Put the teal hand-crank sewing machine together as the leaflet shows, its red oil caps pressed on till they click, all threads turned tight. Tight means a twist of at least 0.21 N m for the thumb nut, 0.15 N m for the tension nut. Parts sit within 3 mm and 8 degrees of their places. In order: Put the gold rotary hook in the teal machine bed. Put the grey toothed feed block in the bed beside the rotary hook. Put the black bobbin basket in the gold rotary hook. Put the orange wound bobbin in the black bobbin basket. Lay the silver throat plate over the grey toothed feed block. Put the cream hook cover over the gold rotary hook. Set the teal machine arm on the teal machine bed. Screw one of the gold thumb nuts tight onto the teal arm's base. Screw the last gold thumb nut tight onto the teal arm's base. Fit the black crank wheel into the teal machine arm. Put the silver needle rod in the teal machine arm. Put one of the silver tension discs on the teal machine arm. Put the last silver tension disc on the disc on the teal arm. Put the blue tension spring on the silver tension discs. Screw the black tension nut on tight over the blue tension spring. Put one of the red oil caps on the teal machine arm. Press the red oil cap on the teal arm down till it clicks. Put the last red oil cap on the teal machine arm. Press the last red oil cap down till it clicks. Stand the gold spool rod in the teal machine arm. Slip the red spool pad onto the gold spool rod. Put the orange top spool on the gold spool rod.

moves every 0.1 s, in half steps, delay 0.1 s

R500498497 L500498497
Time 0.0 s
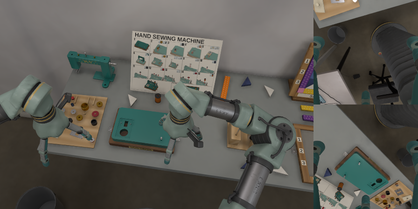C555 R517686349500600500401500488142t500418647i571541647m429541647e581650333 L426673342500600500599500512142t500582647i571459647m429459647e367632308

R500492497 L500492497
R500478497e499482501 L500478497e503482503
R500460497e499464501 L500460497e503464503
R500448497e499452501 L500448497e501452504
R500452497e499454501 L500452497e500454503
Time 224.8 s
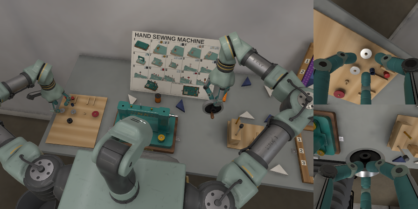C555 R557694396495598480586493449013t500487644i510504643m483510647e602640351 L388739419500600500419500559037t500526646i523487646m477487647e354662359

R462504487503446500500
R463504489501446501500
R465504487501448501500m516491491
R465504487501448501500
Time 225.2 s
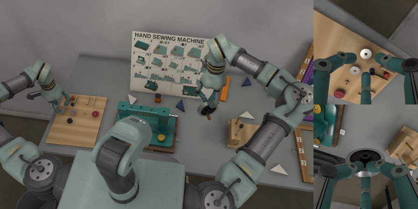C555 R551695395501598481597494476013t500487644i510504643m482510647e599639354 L387739419500600500419500559037t500526646i523487646m477487647e354662359

R463504486503448500500
R463506486504446501500
R463506486504446501500
R463506486504446501500
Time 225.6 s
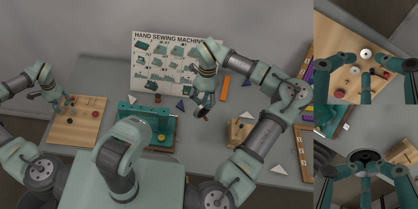C555 R546696393506598483600494504013t500487644i510504643m483510647e595637356 L387739419500600500419500559037t500526646i523487646m477487647e354662359

R463506486503448500500
R463508486503448500500
R465508487503448500500
R466508486501446501500
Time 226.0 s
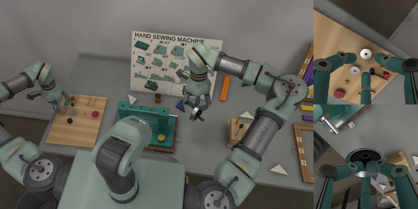C555 R540697392510599487594494533013t500487644i510504643m483510647e592636359 L387739419500600500419500559037t500526646i523487646m477487647e354662359

R466508486501446501500
R466508486503446500500
R466510486504448501500
R465512484504454501500
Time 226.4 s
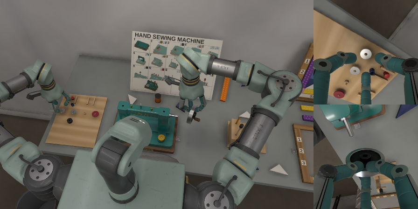C555 R534699390513599492581494558013t500487644i510504643m483510647e588635361 L387739419500600500419500559037t500526646i523487646m477487647e354662359

R466512486501460501500
R468514487501470501500t500502499
R473512490501480501500
R482508493m517491491
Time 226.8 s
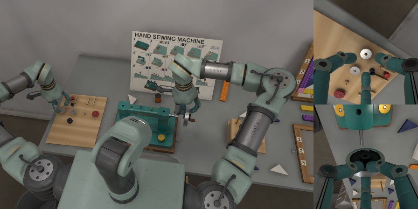C555 R529701388514599496565493576013t500487644i510504643m483510647e585635364 L387739419500600500419500559037t500526646i523487646m477487647e354662359

hold
R497500494500498500500
R501498496
hold
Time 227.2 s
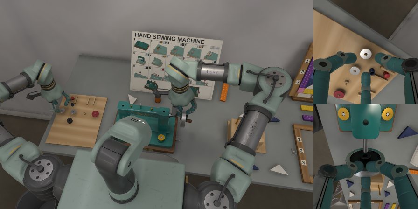C555 R526703388514599498562493578013t500487644i510504643m483510647e584636365 L387739419500600500419500559037t500526646i523487646m477487647e354662359

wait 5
R503498497
hold
hold
R499496499500502500500
R493496501500506500500
R487496501
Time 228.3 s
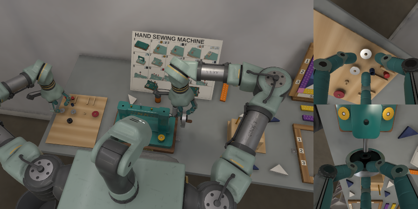C555 R526703388514599497562493578013t500487644i510504643m483510647e583636365 L387739419500600500419500559037t500526646i523487646m477487647e354662359

R486496500501506501500
R486496500
R489496500
hold
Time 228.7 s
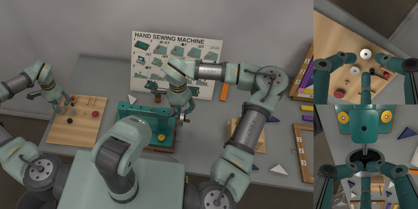C555 R524703388514599497564493576013t500487644i510504643m483510647e582636366 L387739419500600500419500559037t500526646i523487646m477487647e354662359

hold
Ri491504497
hold
hold
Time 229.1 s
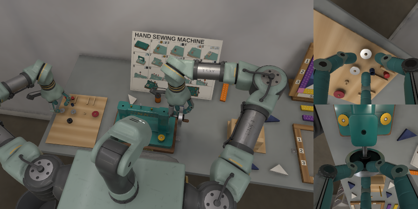C555 R523703389514599497564493576013t500487644i510504643m483510647e581636367 L387739419500600500419500559037t500526646i523487646m477487647e354662359

R500496497500500506500
R497496497501500510500
R493496499503500514500
R487496499503500511500t499501500
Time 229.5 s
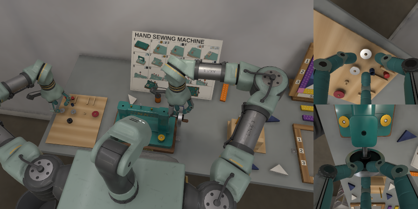C555 R523703389511599497564495576013t500487644i510504643m483510647e582637366 L387739419500600500419500559037t500526646i523487646m477487647e354662359

R483496500
R480496500501500504500
R477496500t499502499i492503497
R479496501t499502499
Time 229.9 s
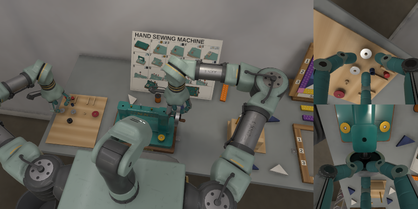C555 R520703389507600499565497576014t500486645i510504643m483510647e582638366 L387739419500600500419500559037t500526646i523487646m477487647e354662359

R482496501t499502499
R486496500t499502499
Rt499502499
Rt499502499
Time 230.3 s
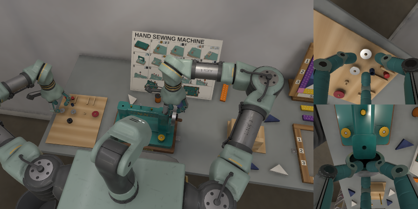C555 R517703390506600499565497576014t500486645i510504643m483510647e580638368 L387739419500600500419500559037t500526646i523487646m477487647e354662359

Rt499502499
Rt499502499
Rt499502499
Rt499502499
R500498497i495501498m513493493
Rt500501500i498501499m505498498
Rt500499500i501500500m499500500
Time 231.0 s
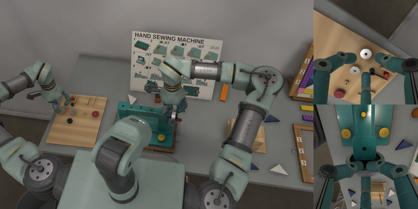C555 R516703390506600499565497576014t500486645i510504643m483510646e579638368 L387739419500600500419500559037t500526646i523487646m477487647e354662359

Rt500498500i502502500m498501500
Rt500496500i503502500m497501500
Rt500495500i504503500m497502500
Rt500487501i511508502m492505500
